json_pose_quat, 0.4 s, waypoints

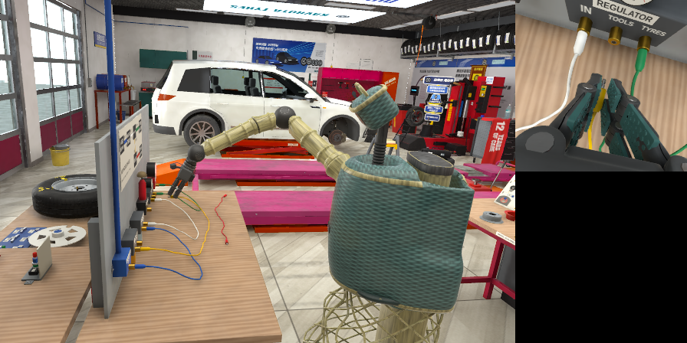R 936 -305 129, 45 12 -88, 25 -97 -1, 12. Base. Camera 359 1366 725, 10 -96 -26, -99 -11 6
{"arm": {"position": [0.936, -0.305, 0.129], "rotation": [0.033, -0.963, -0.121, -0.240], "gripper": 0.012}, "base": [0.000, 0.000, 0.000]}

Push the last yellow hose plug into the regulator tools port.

{"arm": {"position": [0.965, -0.297, 0.130], "rotation": [0.036, -0.960, -0.133, -0.242], "gripper": 0.000}}
